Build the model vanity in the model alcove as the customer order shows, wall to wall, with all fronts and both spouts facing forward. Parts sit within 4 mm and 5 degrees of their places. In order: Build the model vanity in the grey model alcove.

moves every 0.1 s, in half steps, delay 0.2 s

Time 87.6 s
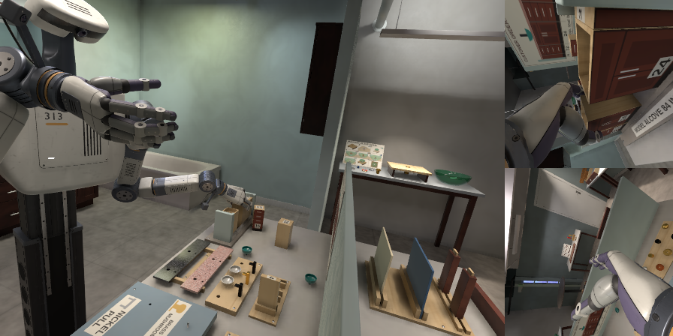C513 R460506361588488546546543422096t515488623i521606624m504606625r487607622l472604602e384572324 L496621544527561574406500535066t515494624i524413625m507413625r490459561l478460555e381599507

Lr500500502
Lr500500502l501500501
Ll501500501
L499488496r500501501
L494468487498496501500l500501501
L495460483496486501500
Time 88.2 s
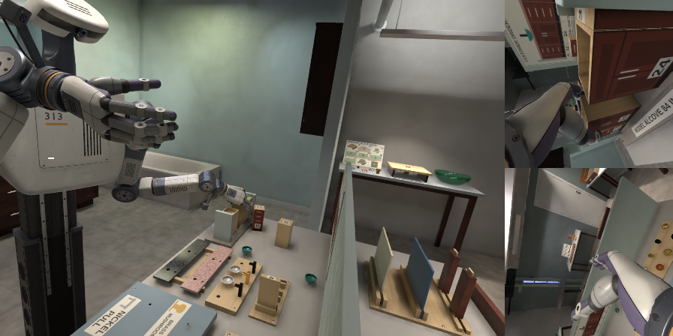C513 R460506361588488546546543422096t515488623i521606624m504606625r487607622l472604602e384572324 L496621544527561574406500535065t515493624i524413625m507413625r490459565l479460558e381599507

L500466485492474502500
L508474492490466503500
L510478493490464501500
L513480494490462501500e569524481
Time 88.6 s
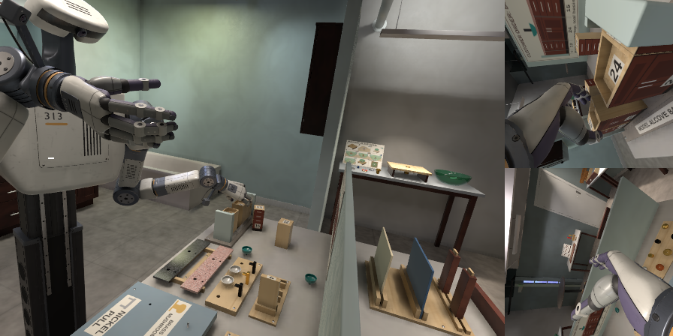C513 R460506361588488546546543422096t515488623i521606624m504606625r487607622l472604602e384572324 L495614541517565574403500523065t515493624i524413625m507413625r490460566l478461559e388604500

L515480496490462501500e568510512
L520482498490462501500t500502500i500498500m500498500e567500531
L523486500489464499500e568496527
L525488499489464499500t500502500e574502504
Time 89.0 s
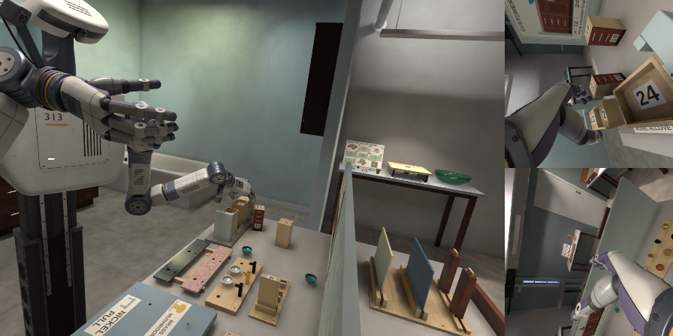C513 R460506361588488546546543422096t515488623i521606624m504606625r487607622l472604602e384572324 L497611540500570572400500499065t515493624i524413625m507413625r490460566l478461559e399607499

L525490499489462499500e583510469
L525492501489462497500e583508456
L526494503491464496500
L526496505491464496500
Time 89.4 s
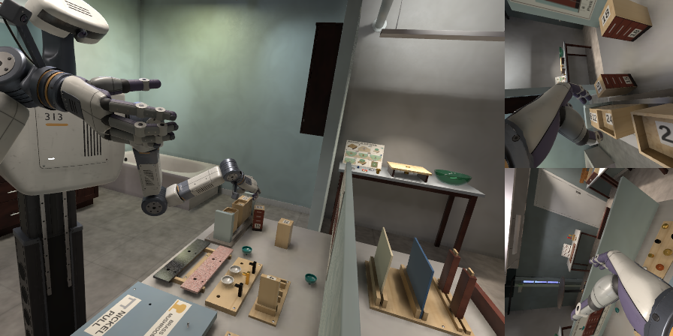C513 R460506361588488546546543422096t515488623i521606624m504606625r487607622l472604602e384572324 L501608540482575563404500472069t515495624i524411625m507411625r490460566l478461559e414608499

L526498505491464496500
L524498504490462494500
L524498504492462494500
L524498506492464494500
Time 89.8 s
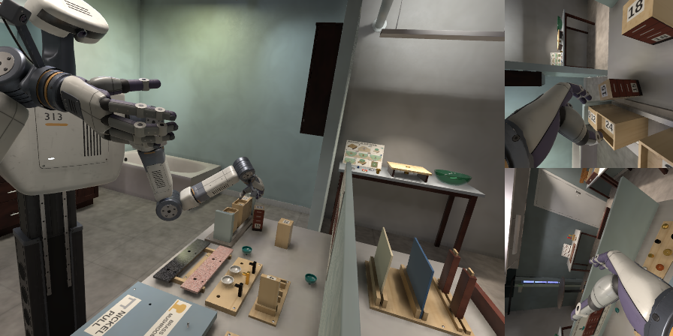C513 R460506361588488546546543422096t515488623i521606624m504606625r487607622l472604602e384572324 L506608540468580551415500448069t515495624i524411625m507411625r490460566l478461559e430607492

L524500506493464491500
L524500506493464491500
L522502506493464491500
L522502506493464491500
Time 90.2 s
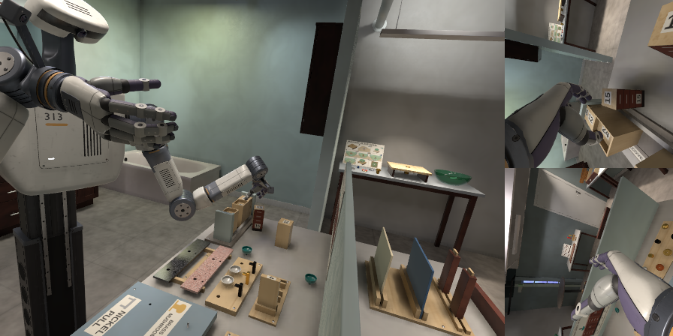C513 R460506361588488546546543422096t515488623i521606624m504606625r487607622l472604602e384572324 L511607541461585536432500426069t515495624i524411625m507411625r490460566l478461559e443604488

L522504506495462491500
L522504506495462491500
L520506505497464490500
L518510505497464490500
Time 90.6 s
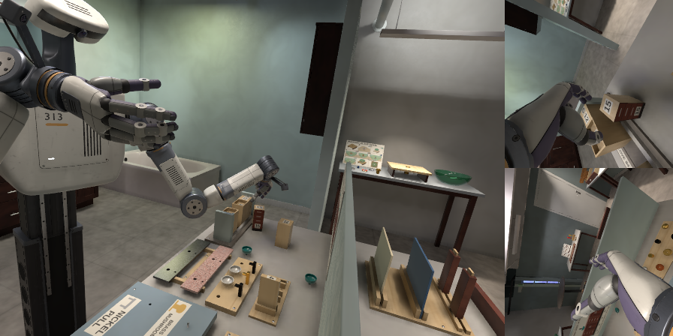C513 R460506361588488546546543422096t515488623i521606624m504606625r487607622l472604602e384572324 L515608541458588521454500411069t515495624i524411625m507411625r490460566l478461559e453599485

L516514506497464488500
L512516505497464488500
L507518502499462490500
L502516501500470492500
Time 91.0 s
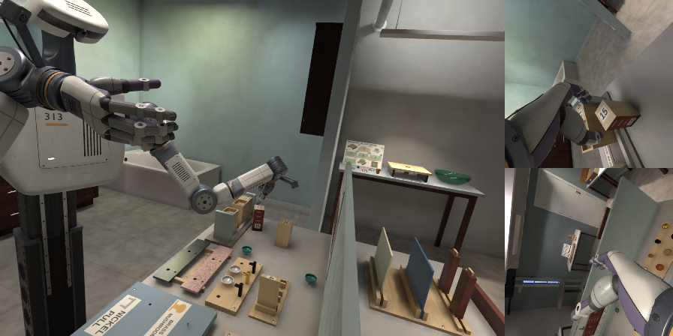C513 R460506361588488546546543422096t515488623i521606624m504606625r487607622l472604602e384572324 L519610542461592508480500402069t515495624i524411625m507411625r490460566l478461559e461594484

hold
hold
hold
L496522499
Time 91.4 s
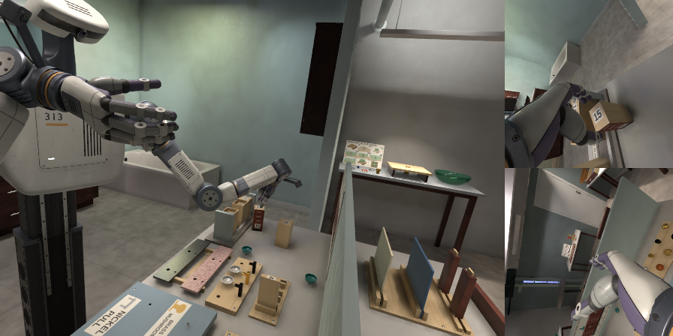C513 R460506361588488546546543422096t515488623i521606624m504606625r487607622l472604602e384572324 L520613542466594500499500400069t515495624i524411625m507411625r490460566l478461559e465591483

L494544500502500499500
L494548500
L496536499
L496520499
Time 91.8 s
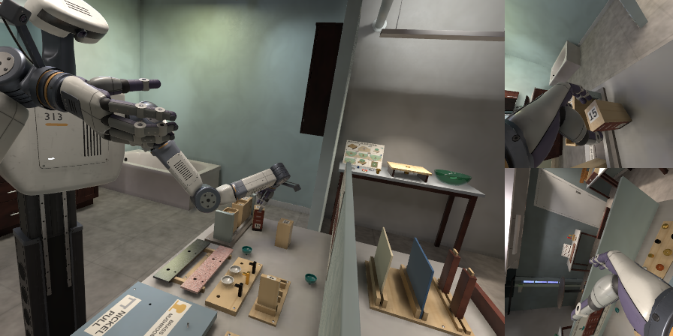C513 R460506361588488546546543422096t515488623i521606624m504606625r487607622l472604602e384572324 L520619542466594501499500400069t515495624i524411625m507411625r490460566l478461559e463593482

hold
L500500500
Lt500493500i500507500m500506500
Lt500487500i500513500m500512500
Lt500488500i500513500m500512500
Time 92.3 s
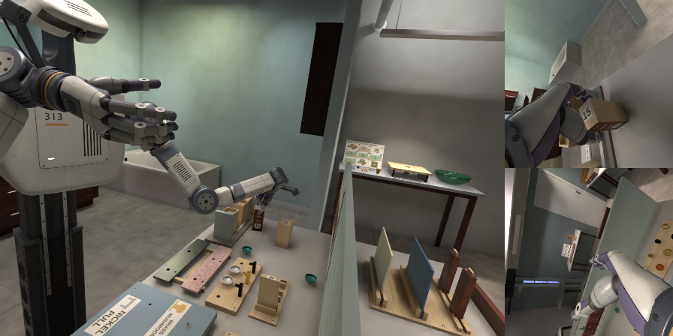C513 R460506361588488546546543422096t515488623i521606624m504606625r487607622l472604602e384572324 L519623542466594501499501400069t515495624i524411625m507411625r490460566l478461559e462594482

Lt500497500i500502500m500501500
Lt501485498i499505499m499504498r500500498l501500498
Lt502472495i499511499m499510497r500500497
Lt503468492i498516497m499514496r500500497l501499497
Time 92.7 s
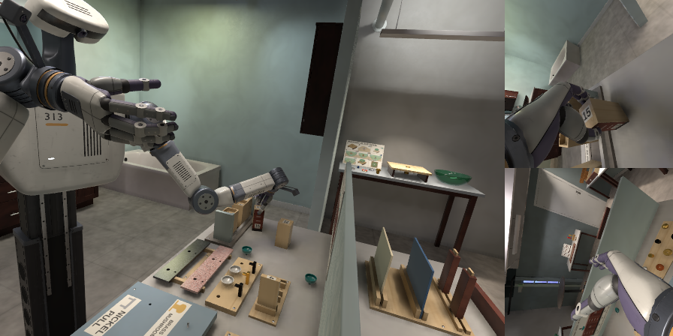C513 R460506361588488546546543422096t515488623i521606624m504606625r487607622l472604602e384572324 L519623542466594501499501400052t515487624i524420625m507419626r490460566l478461559e462594482

Lt502470493r500500497
Lt502468492i498520497m500518496r500500497l501499498
Lr500500497l500500498
Lt503467491i499519497m500517496r500500497l500500498
hold
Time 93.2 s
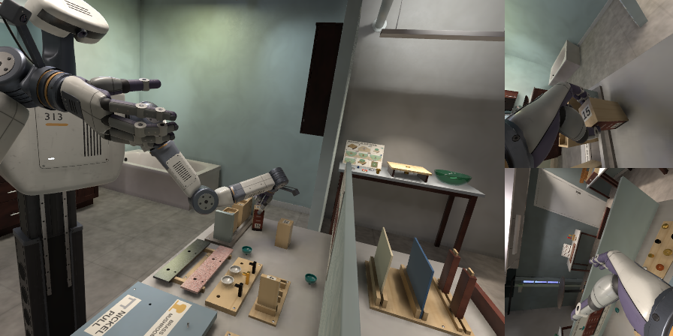C513 R460506361588488546546543422096t515488623i521606624m504606625r487607622l472604602e384572324 L519623542466594501499501400049t515484624i523421625m506420625r490460562l479460556e462594482

L500490500t502469492i499516497m500515496r500499497l500499498
L500470500t502471493m500514496l500499498
L501454502493508498500t502472493l500499498
L501450502482518497500t502472494i498515498m499513497r500499499
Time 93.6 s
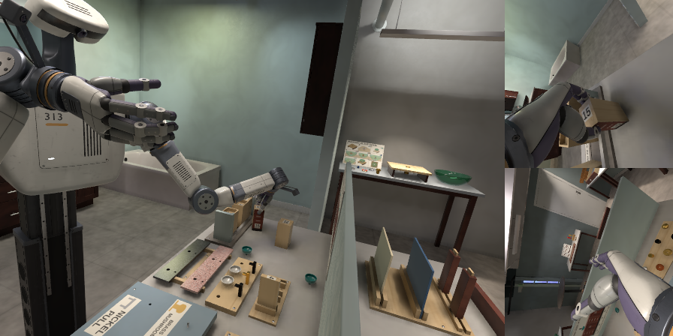C513 R460506361588488546546543422096t515488623i521606624m504606625r487607622l472604602e384572324 L519622542466594501499500400049t515485624i524421626m507421625r490460559l478460553e462594482

L499452502476526496500t502473494i498514498l500499499
L499452502476532494500r500498499e512490499
L499454502479534493500e518488483
L498454501483534492500e517488485
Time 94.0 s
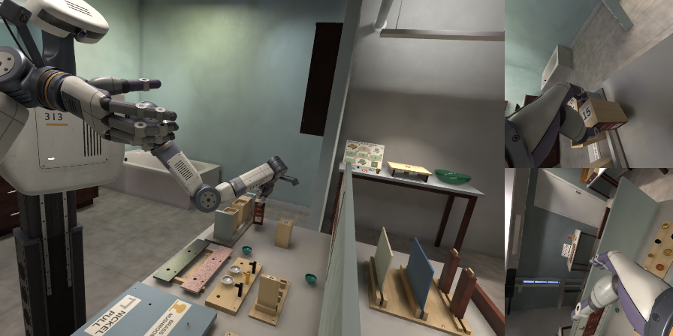C513 R460506361588488546546543422096t515488623i521606624m504606625r487607622l472604602e384572324 L519613542468594495488490401049t515485624i524421626m506421625r490459557l478459551e463592483

L498456499485534492500
L498454501487536491500
L498454501490536493500
L498454501493536491500
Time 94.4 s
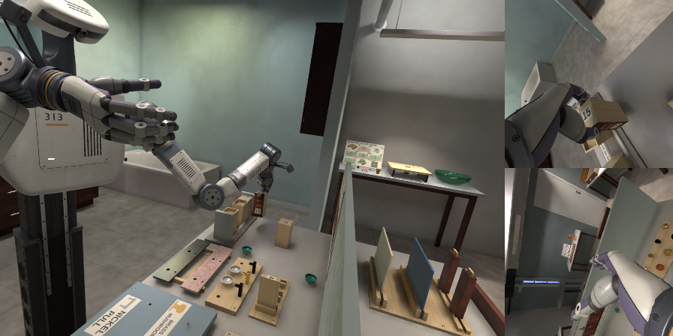C513 R460506361588488546546543422096t515488623i521606624m504606625r487607622l472604602e384572324 L519603542471595490463479409049t515485624i523421626m506421625r490457556l478458551e466590481

L495456497495538491500
L493456496497538490500
L488456493497538490500
L481460491500538492500
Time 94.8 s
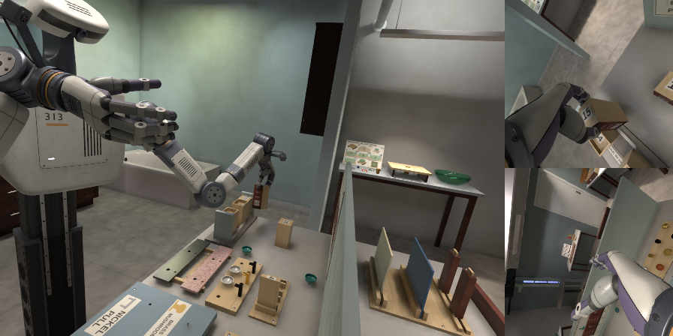C513 R460506361588488546546543422096t515488623i521606624m504606625r487607622l472604602e384572324 L519594542474596492439477424049t515485624i523421626m506421625r490457556l478458551e467589483

L476464490502538491500
L472468487504538491500
L467472484504538493500
L462480482506538492500
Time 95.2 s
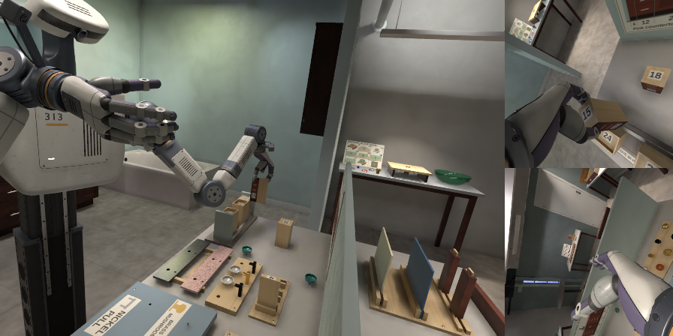C513 R460506361588488546546543422096t515488623i521606624m504606625r487607622l472604602e384572324 L515586541479598499419482444049t515485624i523421626m506421625r490457556l478458551e466589486

L459488480506538492500e499506467
L457494481509538493500e523488433
L459496480510538493500e537474417
L459498478510536493500e540464420
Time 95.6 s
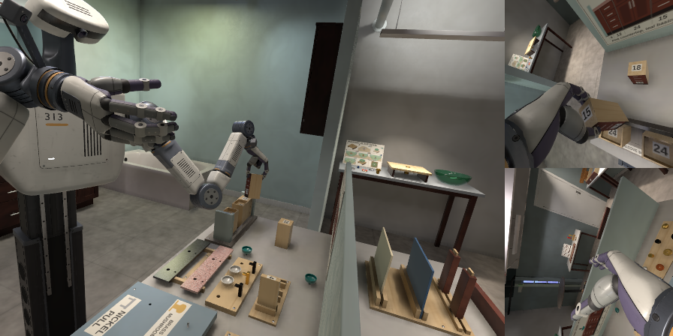C513 R460506361588488546546543422096t515488623i521606624m504606625r487607622l472604602e384572324 L508582538486599508406489468049t515485624i523421626m506421625r490457556l478458551e464592484

L457502479511536495500e541454424
L457506481513536496500e541446430
L460510482515538496500e541440439
L460516484515538496500e539436447
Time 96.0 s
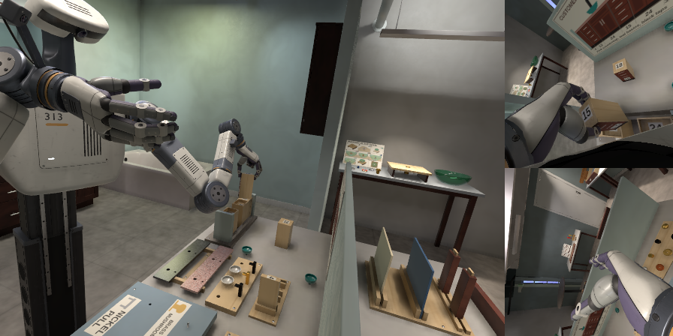C513 R460506361588488546546543422096t515488623i521606624m504606625r487607622l472604602e384572324 L499581533495598518400497493049t515485624i523421626m506421625r490457556l478458551e472585467

L467524484513538496500e529446463
L476532488513536496500e518462474
L484528494512528497500e510478485
L493514498e505490495
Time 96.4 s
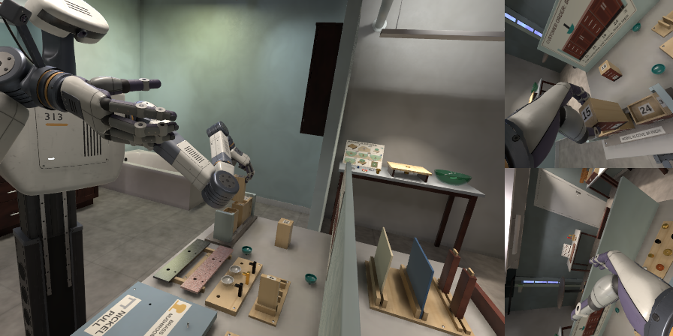C513 R460506361588488546546543422096t515488623i521606624m504606625r487607622l472604602e384572324 L492585530506596528402500520049t515485624i523421626m506421625r490457556l478458551e479573456

L499502498502504499500e502498499
Lt501472493
L500498500
hold
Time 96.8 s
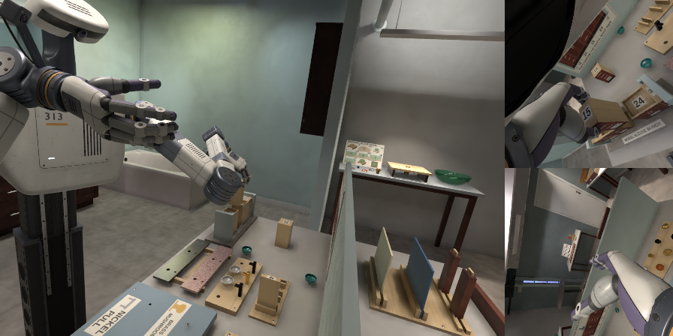C513 R460506361588488546546543422096t515488623i521606624m504606625r487607622l472604602e384572324 L490589530511594532405500532049t515485624i523421626m506421625r490457556l478458551e481570453

hold
hold
L498500501
hold
hold
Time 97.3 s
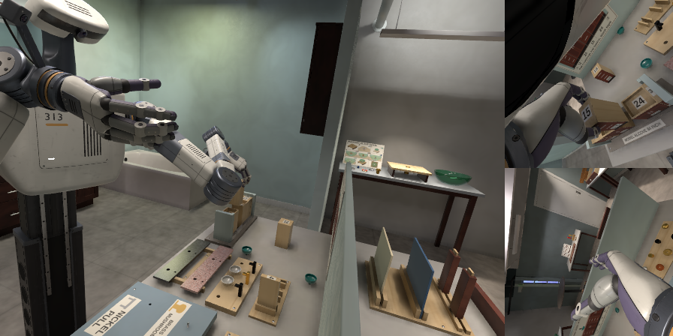C513 R460506361588488546546543422096t515488623i521606624m504606625r487607622l472604602e384572324 L490589530511594532405500532049t514485624i523421626m506421625r490457556l478458551e481570454

hold
L498504494509502495500e494498479
L496510487516502491500e490492455
L495514483515502494500e492486450
L496514487512500497500e493488460
L498512494e495494476
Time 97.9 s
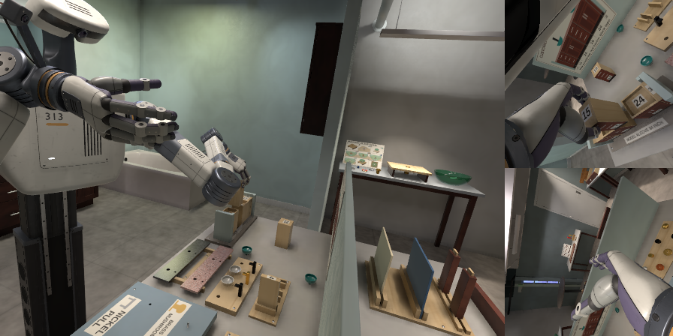C513 R460506361588488546546543422096t515488623i521606624m504606625r487607622l472604602e384572324 L490590529514592537406501533049t514485624i523421626m506421625r490457556l478458551e480569450

L499508498
L499504496500500500500
L498502494
L500500500494500502500e511490511
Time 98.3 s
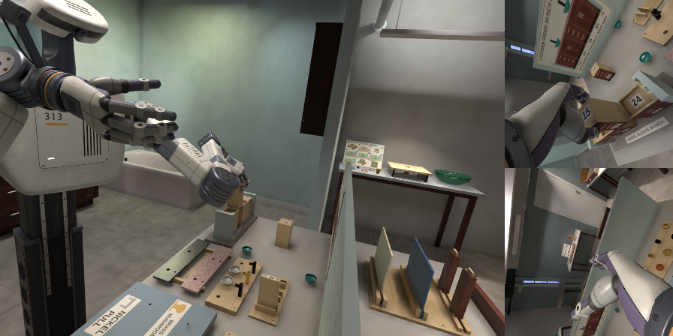C513 R460506361588488546546543422096t515488623i521606624m504606625r487607622l472604602e384572324 L489592527516590542406501533049t514485624i523421626m506421625r490457556l478458551e479568444

L503502510487500504500e525478530
L505506517483500507500e530472539
L507510519485500506500e525476537
L505512511490500503500e515488523
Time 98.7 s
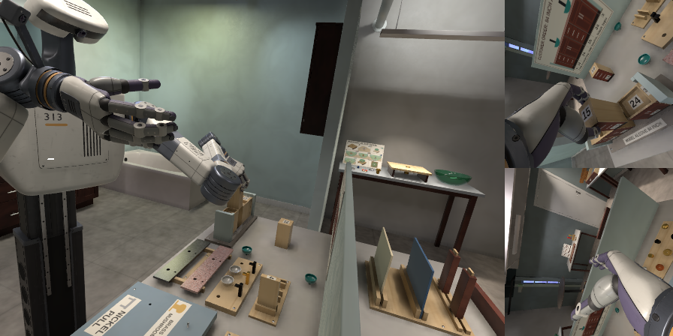C513 R460506361588488546546543422096t515488623i521606624m504606625r487607622l472604602e384572324 L489593528514592536406501533049t514485624i523421626m506421625r490457556l478458551e482564448

L501512504e505498509
hold
hold
hold
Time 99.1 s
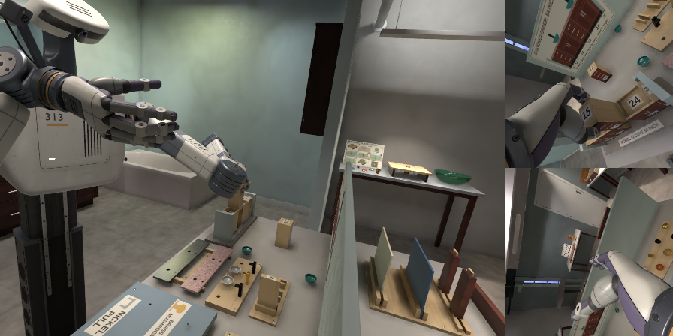C513 R460506361588488546546543422096t515488623i521606624m504606625r487607622l472604602e384572324 L490596530512594531406501533049t514485624i523421626m506421625r490457556l478458551e484563451

hold
L500512500
L500528500
L500540500
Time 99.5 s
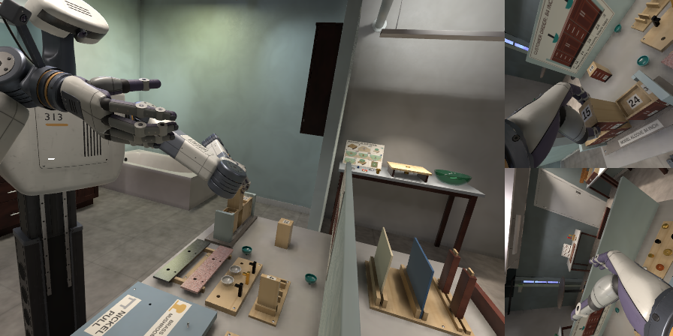C513 R460506361588488546546543422096t515488623i521606624m504606625r487607622l472604602e384572324 L490596530512594531406501533049t514485624i523421626m506421625r490457556l478458551e484563451

L500548500
L500552500e490512493
L500554500e492510494
L499550498
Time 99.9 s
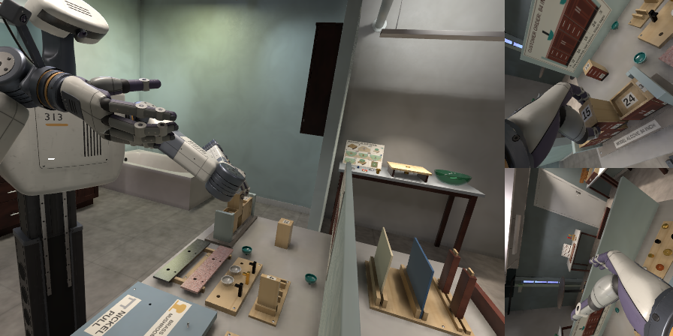C513 R460506361588488546546543422096t515488623i521606624m504606625r487607622l472604602e384572324 L490604530512594531406501533049t514485624i523421626m506421625r490457556l478458551e482566450

L499544498
L500530500
L500520500
L502514499
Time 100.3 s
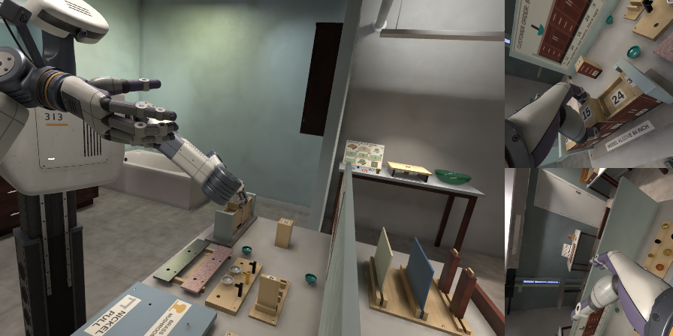C513 R460506361588488546546543422096t515488623i521606624m504606625r487607622l472604602e384572324 L490615530512594531406501533049t514485624i523421626m506421625r490457556l478458551e480569449

L502512499
L502510499
L499508498
hold
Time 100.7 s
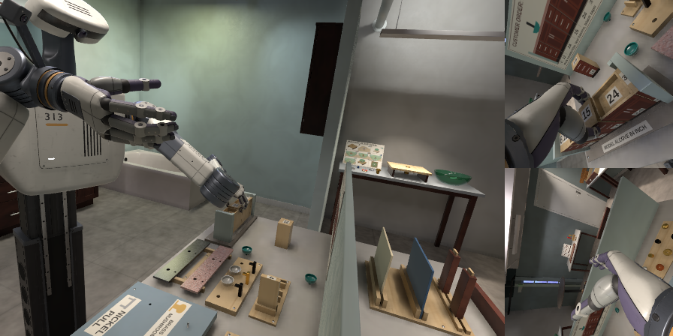C513 R460506361588488546546543422096t515488623i521606624m504606625r487607622l472604602e384572324 L491619530512594531406501533049t514485624i523421626m506421625r490457556l478458551e479570449

hold
L500500500
hold
hold
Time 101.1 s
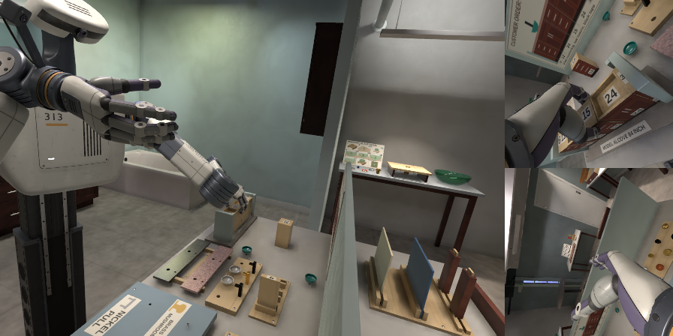C513 R460506361588488546546543422096t515488623i521606624m504606625r487607622l472604602e384572324 L491620530512594531406501533049t514485624i523421626m506421625r490457556l478458551e479571448

L500502500t501486498i500508499m500507499
Lt501500500i500501500m500501500
Lt500502500i500498500m500498500
Lt500503500i500496500m500496500
Lt500509500i500491500m500491500r500501502l500501501
Lt501508500i500493500m500493500r500503503l501503503
Lt501504500i500497500m500498500r500502506l500501504
Lt501500500r500501504l500501503
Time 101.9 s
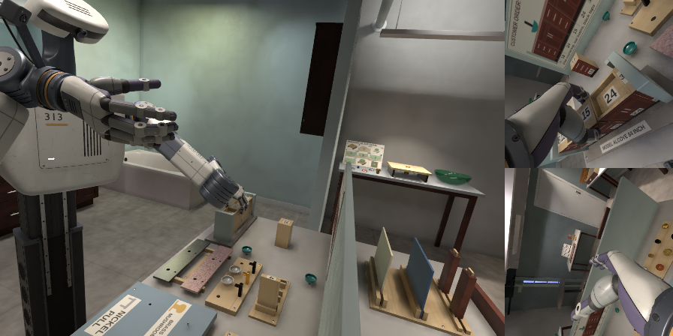C513 R460506361588488546546543422096t515488623i521606624m504606625r487607622l472604602e384572324 L491620530512594531406501533060t514490624i524416626m506415625r490458556l478458551e479571448

Lt500498500i500501500r500500503l500499504
Lr500500502l501501504
Lt500499500r500500502
Lr500500502l501501502
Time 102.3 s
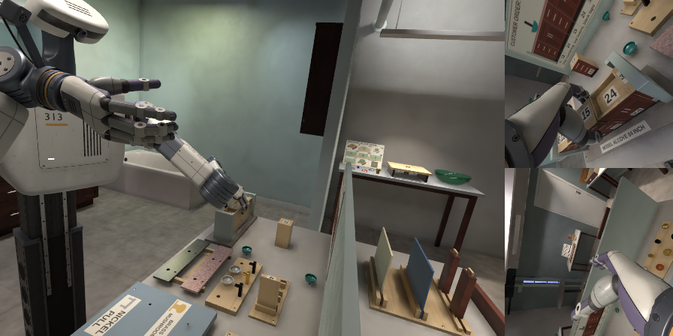C513 R460506361588488546546543422096t515488623i521606624m504606625r487607622l472604602e384572324 L491620530512594531406501533066t515494624i524413626m506413625r490460562l478460556e479571448

Lr500500502
Lr500500502
hold
L502500499
hold
L501500498
hold
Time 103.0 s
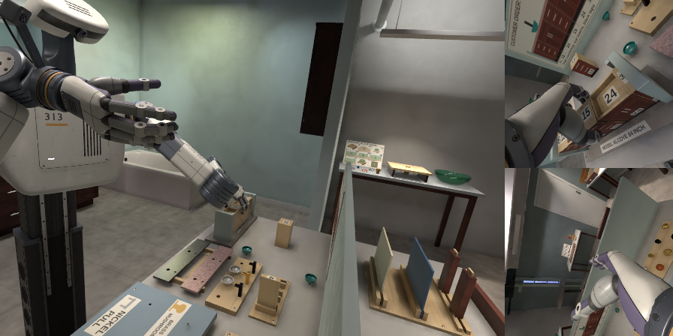C513 R460506361588488546546543422096t515488623i521606624m504606625r487607622l472604602e384572324 L491620530512594531406501533065t515493624i524413626m506413625r490460566l479461559e479571448

hold
hold
Le492512500
Le467544495
Le445570495
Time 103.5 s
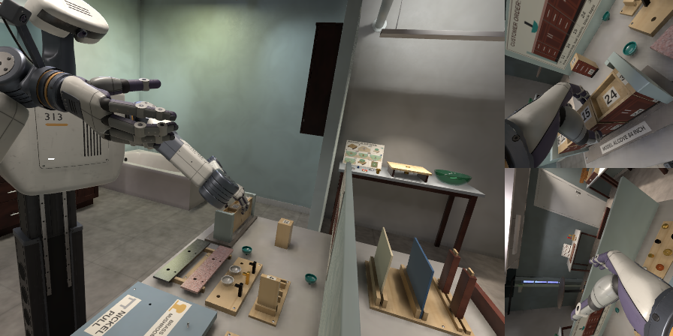C513 R460506361588488546546543422096t515488623i521606624m504606625r487607622l472604602e384572324 L491620529512594531406501533065t515493624i524413626m506413625r490460566l479461559e478571448

Le431578498
Le429574505
L501500502e426570510
Le424566517
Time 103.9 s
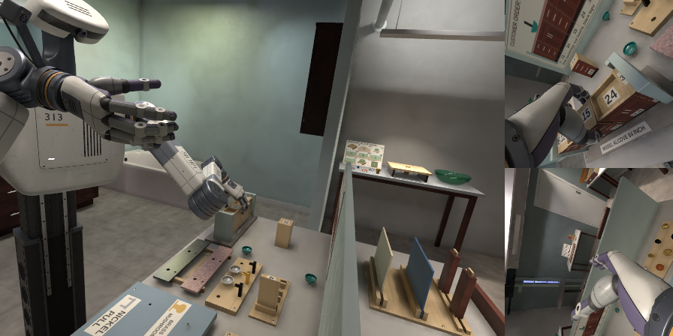C513 R460506361588488546546543422096t515488623i521606624m504606625r487607622l472604602e384572324 L491620529512594531406501533065t515493624i524413626m506413625r490460566l479461559e465586447

Le423562521
Le422556526
Le420552533
Le417546538
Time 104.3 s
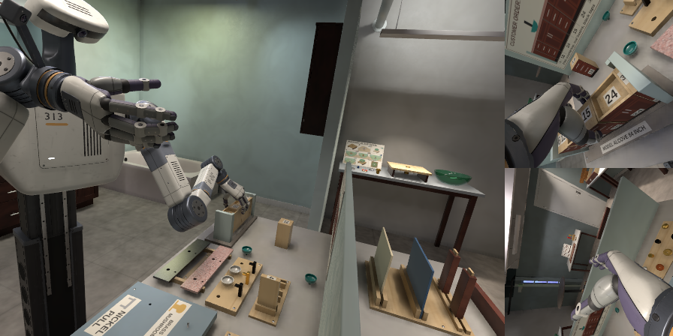C513 R460506361588488546546543422096t515488623i521606624m504606625r487607622l472604602e384572324 L491620530512594531406501533065t515493624i524413626m506413625r490460566l479461559e453596450

Le416542542
Le418536548
Le419530552
Le440518539
